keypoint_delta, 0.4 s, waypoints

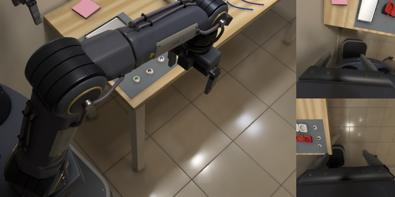R 118 671 463, 0 100 0, 73 0 -69, 110. L -342 675 688, -1 100 0, 72 1 -69, 95. Camera 866, 1 86 50, 100 -2 0

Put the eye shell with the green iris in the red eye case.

R499500503500500499500500499 L500500503459499540540499460
